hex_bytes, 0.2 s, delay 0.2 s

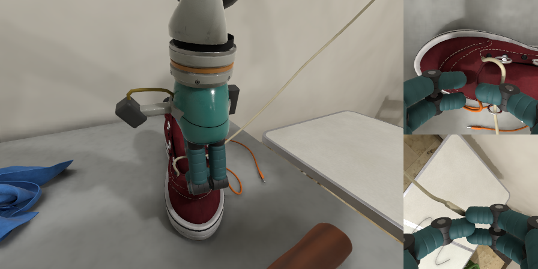R 362 -147 359, 13 87 48, 31 -50 81, 0, tips 0 -5 129, 12 3 130, -12 3 130. L -8 182 203, -5 99 16, -28 -17 95, 8, tips 0 13 129, 12 -12 130, -12 -12 131. Base. Head -12 30. Camera 1061, 0 50 86, 100 0 0

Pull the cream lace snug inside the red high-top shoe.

7F18127F5800800800FFF800800800800800800800800800800800800800800800EFB800800800800800800800800800800800800800800
